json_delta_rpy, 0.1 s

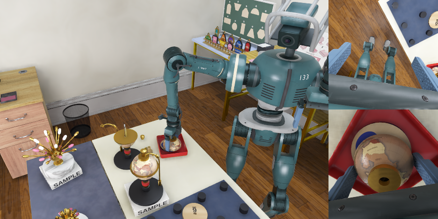R 173 -485 809, 5 -1 -100, -98 20 -5, 100. L 478 43 1257, 0 0 -100, 0 -100 0, 110. Base. Camera 1189 -229 1723, -80 -24 -55, -28 96 -1

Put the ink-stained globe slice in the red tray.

{"right": {"position": {"x": 0.4, "y": 2.7, "z": -0.3}, "grip": 0.88}}
